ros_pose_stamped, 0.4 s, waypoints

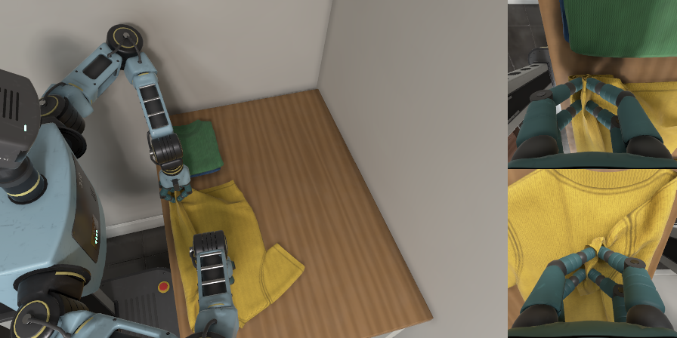R 353 -117 26, 0 0 -100, -100 2 0, 0, tips 17 -2 130, 19 11 132, -19 -1 129, -19 -16 129. L 300 179 25, 0 0 -100, 100 -2 0, 0, tips 19 -3 128, 19 -17 130, -19 -20 129, -19 -5 128. Base. Camera 349 -473 1033, 15 55 -82, 97 -26 1
right_pose: {position: {x: 0.3528, y: -0.1173, z: 0.0258}, orientation: {x: 0.701, y: -0.713, z: -0.001, w: 0.000}}
right_gripper: {position: 0.0000}
right_thumb: {thumb_x: 0.0174, thumb_y: -0.0023, thumb_z: 0.1297}
right_index: {index_x: 0.0186, index_y: 0.0113, index_z: 0.1319}
right_middle: {middle_x: -0.0186, middle_y: -0.0006, middle_z: 0.1290}
right_ring: {ring_x: -0.0186, ring_y: -0.0158, ring_z: 0.1293}
left_pose: {position: {x: 0.2997, y: 0.1785, z: 0.0252}, orientation: {x: -0.715, y: -0.699, z: 0.000, w: 0.002}}
left_gripper: {position: 0.0000}
left_thumb: {thumb_x: 0.0192, thumb_y: -0.0027, thumb_z: 0.1277}
left_index: {index_x: 0.0186, index_y: -0.0175, index_z: 0.1296}
left_middle: {middle_x: -0.0186, middle_y: -0.0199, middle_z: 0.1293}
left_ring: {ring_x: -0.0186, ring_y: -0.0045, ring_z: 0.1276}
base: {forward: 0.0000, left: 0.0000, turn_left: 0.000}

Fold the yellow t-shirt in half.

right_pose: {position: {x: 0.3569, y: -0.1168, z: 0.0244}, orientation: {x: 0.701, y: -0.713, z: 0.000, w: 0.000}}
right_gripper: {position: 0.0005}
right_thumb: {thumb_x: 0.0184, thumb_y: 0.0307, thumb_z: 0.1027}
right_index: {index_x: 0.0186, index_y: -0.0387, index_z: 0.0829}
right_middle: {middle_x: -0.0186, middle_y: -0.0406, middle_z: 0.0850}
right_ring: {ring_x: -0.0186, ring_y: 0.0292, ring_z: 0.0923}
left_pose: {position: {x: 0.3019, y: 0.1788, z: 0.0241}, orientation: {x: -0.715, y: -0.700, z: 0.000, w: 0.002}}
left_thumb: {thumb_x: 0.0182, thumb_y: -0.0306, thumb_z: 0.1037}
left_index: {index_x: 0.0186, index_y: 0.0298, index_z: 0.0912}
left_middle: {middle_x: -0.0186, middle_y: 0.0275, middle_z: 0.0931}
left_ring: {ring_x: -0.0186, ring_y: -0.0425, ring_z: 0.0846}
base: {forward: -0.0001, left: 0.0000, turn_left: 0.000}
